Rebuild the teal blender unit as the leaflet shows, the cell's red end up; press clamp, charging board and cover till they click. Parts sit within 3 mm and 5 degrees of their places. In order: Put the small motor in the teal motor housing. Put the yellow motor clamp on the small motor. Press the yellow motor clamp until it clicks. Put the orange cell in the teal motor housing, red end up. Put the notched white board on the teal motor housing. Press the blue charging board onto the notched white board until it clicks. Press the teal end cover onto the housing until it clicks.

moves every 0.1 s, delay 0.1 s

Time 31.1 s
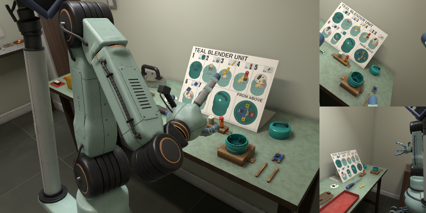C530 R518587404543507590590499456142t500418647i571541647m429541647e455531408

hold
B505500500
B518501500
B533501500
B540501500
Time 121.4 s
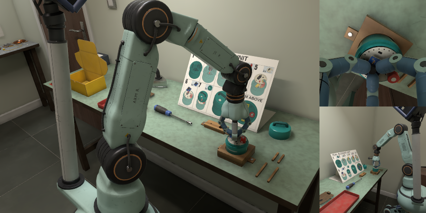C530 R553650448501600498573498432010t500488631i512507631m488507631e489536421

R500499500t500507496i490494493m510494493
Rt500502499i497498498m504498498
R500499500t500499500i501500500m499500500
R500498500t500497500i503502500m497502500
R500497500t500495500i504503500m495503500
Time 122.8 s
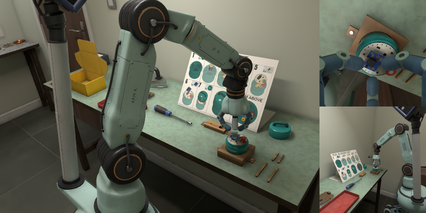C530 R553644449501600499571498430028t500478633i519511632m481511632e486534419

R527475512505520494500
R537479517507524492500
R543488520507526493500
R546496522507526495500
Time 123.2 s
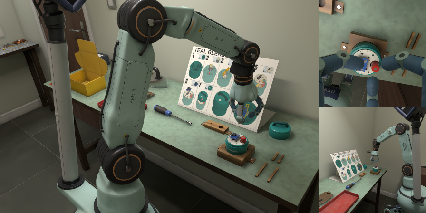C530 R564634454510599504549499413028t500478633i519511632m481511632e487535419

R548504523506526498500
R548510523505527501500
R546516523502527505500
R542520521499525508500
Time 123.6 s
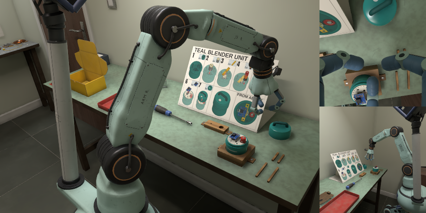C530 R585635463515599507510506401028t500478633i519511632m481511632e502542426

R535523517498521509500
R526522513498518507500
R518521509498515505500
R511520506499511503500
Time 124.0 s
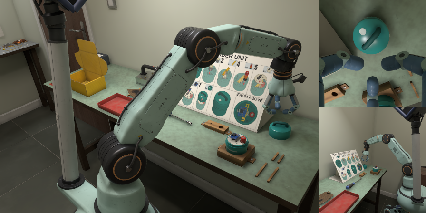C530 R602645471502600501473502404028t500478633i519511632m481511632e525564435

R506515503500508501500
R502509501500505500500
R500504500500502500500
hold
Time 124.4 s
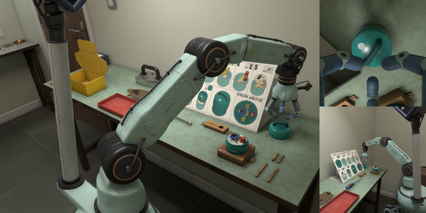C530 R604650472500600500463500407028t500478633i519511632m481511632e527568436

hold
hold
R501504500
R501509499
R501514499
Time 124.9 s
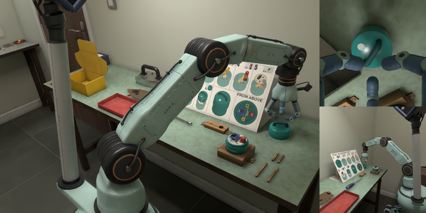C530 R604652472500600500463500407028t500478633i519511632m481511632e528568436

R500517499
R500516500
R500513500
R500508500
